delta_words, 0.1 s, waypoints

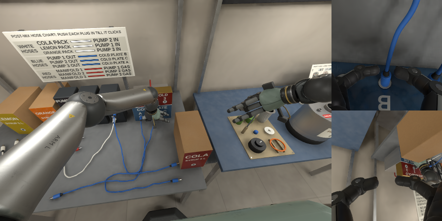R 326 409 403, -44 75 49, -74 0 -67, 25, tips 0 -22 129, 23 102 130, 0 21 130, -23 101 131. L -83 703 544, -4 96 29, -99 0 -12, 22, tips 0 21 129, 23 -96 135, 0 -19 130, -23 -98 133. Base. Camera 738, 0 75 67, 100 0 0

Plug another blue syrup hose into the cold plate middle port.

R right 0 tipaway 0 open 1t500499500i500502498m500500501r500502498 L up 3 near 4 tipaway 0 open 9t500505501i500493495m500496500r500496496 B500500500
